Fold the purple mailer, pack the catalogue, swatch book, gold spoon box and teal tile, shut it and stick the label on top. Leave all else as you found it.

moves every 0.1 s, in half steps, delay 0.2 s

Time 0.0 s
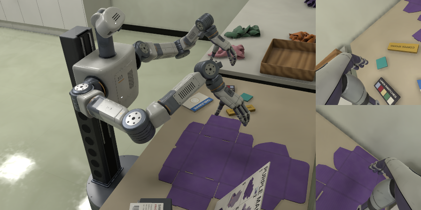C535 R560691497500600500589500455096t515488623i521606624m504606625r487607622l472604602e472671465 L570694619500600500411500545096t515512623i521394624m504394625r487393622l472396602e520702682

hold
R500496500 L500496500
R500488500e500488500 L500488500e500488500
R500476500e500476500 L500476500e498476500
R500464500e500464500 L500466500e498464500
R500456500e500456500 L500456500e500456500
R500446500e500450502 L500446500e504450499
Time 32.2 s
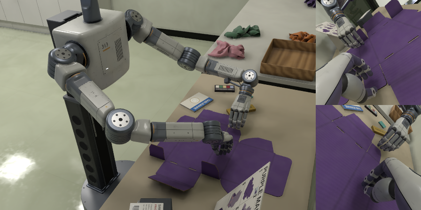C535 R547732489506600498546499589000t515543623i522551626m503549625r488551622l472553609e457665458 L573732536488597478548526584025t515473625i521433625m504433626r487433622l473431609e527683609

R496544498 L492520486
Rt502517493i499493497m501496498 L494510478
Rt505532484i499485493m501492496 L495508473
Rt507540476i498480489m501490494 L497500479494500506500
L500490488482500513500t499498499
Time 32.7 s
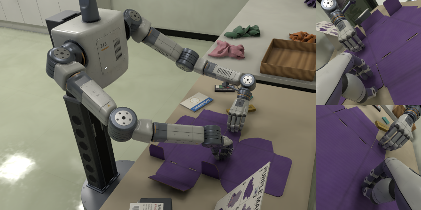C535 R547737490507600497546499589000t514541623i521547624m504548624r488551622l472553609e459668463 L571736534488597477548525584026t516474625i521433625m504433626r487433622l473431609e526684606

L503476493472500516500t499494498
Rt509536478 L505460492467500519500t499491498
R493542488 L499454487467500519500t499488498
Rt509535479 L495452475471500517500t499486498
L486458462474502515500t499483497
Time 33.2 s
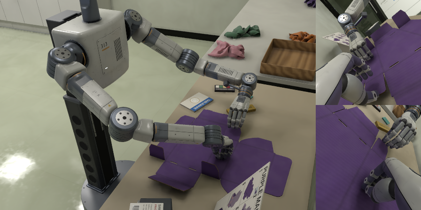C535 R548738490506600498546499589000t512546621i521545623m504549624r488551622l472553609e459668463 L570729532478589459543546577034t515482625i521433625m504433626r487433622l473431609e525684606

L477466446478502513500t500482497
Ri498484491 L470484434484502512500t500482497
L466506427487502510500t500490498
L469518432489500509500t500500501
L473530439490500506500t500505502
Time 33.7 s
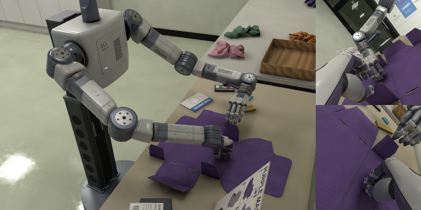C535 R548738490507600498546499589000t512546621i521544623m504549624r488551622l472553609e459668463 L564718522469577444538564567013t515461621i521433625m504433626r487433622l473431609e524686603

L476540447493500504500t500508503
L481548453t500512503
L487554463t500514503
L493554472t500511502
L496544481t500509501
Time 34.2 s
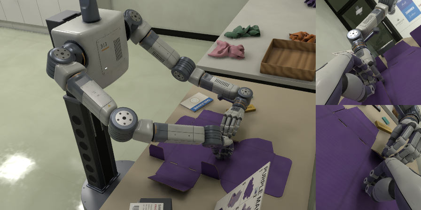C535 R548738490507600498546499589000t512547621i521544623m504549624r488551622l472553609e459668463 L556726508466572440536569563019t515467623i521433625m504433626r487433622l473431609e520688593

L501524490t500506501
L509496499506500499500
L514468508515500494500e500516547
L517446518522500489500
R492520491 L521434532527500486500
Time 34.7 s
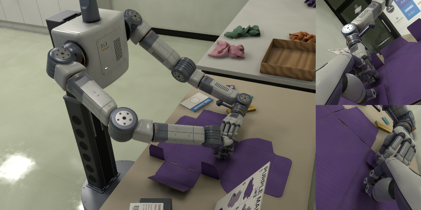C535 R548738490507600498546499589000t512547621i521544623m504549624r488551622l472553609e459668463 L555730506467574441536567564027t515476625i521433625m504434625r487433622l473431609e520687588

R492486491 L531428544530500484500t500498500
R478466502500500504500 L517442553525500487500t500497500
R457458521505500509500 L481464558515500491500t500496500
R430468539507500512500 L448490566509500495500
R416480547508500514500e454494458 L440504571507500496500
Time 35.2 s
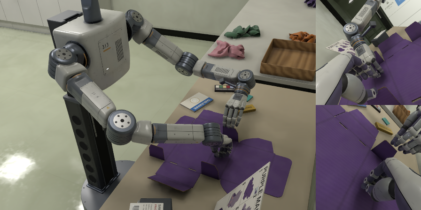C535 R545734490504600497546500589000t512548621i521546624m504551625r488551622l472553609e457667459 L560715517477589460543546578027t515475625i521433625m504433625r487433622l473431609e523687604

R415492548508500514500e453496460 L439516573507500496500
R413498549508500514500e455500467 L439520573508500498500
R410500549508500514500t507525486i498486493m501490495e456504473 L439522573508502498500
R410500549509500515500t505518491i499491496m501493497e459506478 L439524573507502496500
R410506551509500515500t504510495i500495498m501495498e461508481 L439528573507500496500
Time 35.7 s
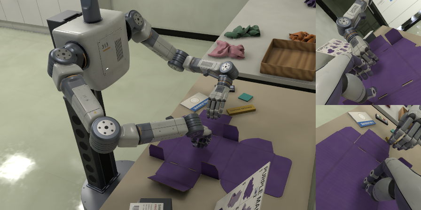C535 R522730502492600504546500589000t512548621i521546624m503551625r488551622l472553609e445666449 L545717537481592467545538581025t515473625i521433625m504433625r487433622l473431609e515693627

R411510550508500514500t502502498i500499500m501498499e463510485 L441530572508500498500
R423514543508500514500t500494501i499504502m500499500e469512491 L442532571508500498500e457484581
R441520533508500514500e480514498 L441538570508502498500
R464516521506500510500 L451540559507502496500
R485508509 L464542542507500496500
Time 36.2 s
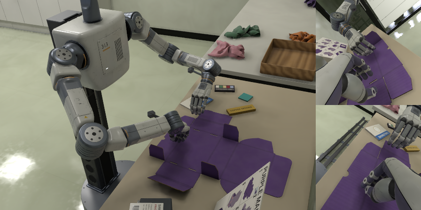C535 R500732515480597511546499589000t512545621i523548625m503551626r488551622l472553609e435668444 L529725556485595473546531583025t515473625i521433625m504433625r487433622l473431609e503693650

R497526502t501498500i501503501 L479544524507500496500
R502560499501498502500 L492548510
R502562499 L495538496
R498548492t500499500m499504503 L494520485
L496506477501500502500
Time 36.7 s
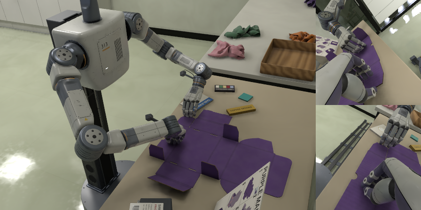C535 R497737518477596514546498589000t514541622i523549625m504546622r489545618l472553609e434671445 L522736565488597477548526584025t515473625i521433625m504433625r487433622l473431609e495691659

Rt501517493i499491496m499502502 L494506471
Rt504532483i498483491m500498500 L496498477494500506500
Rt505537478i496480489m500496499 L498486489481500511500t499499499
L501472495471500517500
Rt507532480i500479488 L503458493467500519500t500493498
